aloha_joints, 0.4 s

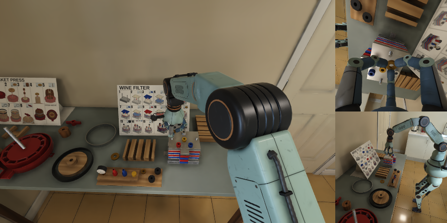R joints -19 39 73 -2 63 33, 565 198 1016, 0 0 -100, 98 -22 0, 18, tips 0 -17 132, 15 8 132, -15 8 132. Torso joints 304. Base. Head 1 40. Camera 56 212 1567, 77 2 -64, 3 -100 0
[-0.337, 0.681, 1.274, -0.038, 1.096, 0.574, 0.13, 0.000, -0.017, 0.132, 0.015, 0.008, 0.132, -0.015, 0.008, 0.132, 0.304, 0.000, 0.000, 0.000, 0.025, 0.691]

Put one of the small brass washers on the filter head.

[-0.334, 0.685, 1.271, -0.038, 1.094, 0.565, 0.02, 0.000, -0.009, 0.126, 0.002, 0.002, 0.123, -0.003, 0.002, 0.123, 0.304, 0.000, 0.000, 0.000, 0.024, 0.691]
